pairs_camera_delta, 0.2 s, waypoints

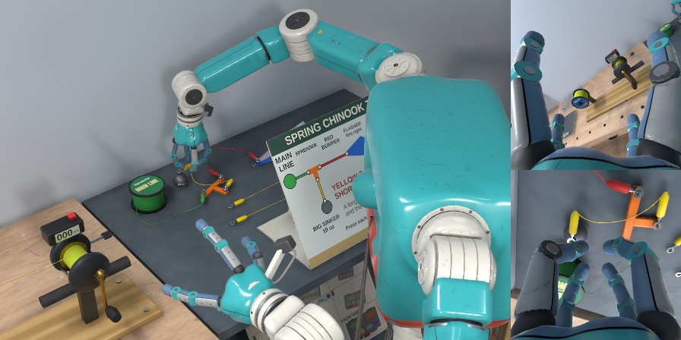R -160 -16 2090, -4 79 61, 30 59 -75, 26, tips 0 -20 123, 20 0 123, 0 20 123, -20 0 123. L -67 140 1246, -64 -37 68, 76 -42 49, 126, tips 0 73 123, 73 0 123, 0 -73 123, -73 0 123. Base. Camera 1258, -3 -82 -57

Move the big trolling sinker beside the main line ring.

R: position x=-12 y=-17 z=+18 rotation rx=-2.0 ry=+9.3 rz=+1.7 grip=-1 thumb thumb_x=+0 thumb_y=+0 thumb_z=-1 index index_x=+0 index_y=+0 index_z=+0 middle middle_x=+0 middle_y=+0 middle_z=+0 ring ring_x=+0 ring_y=+0 ring_z=+0 | L: position x=-1 y=+1 z=+0 rotation rx=+0.0 ry=-0.1 rz=+0.1 | base forward=+0 left=+0 turn_left=+0.0
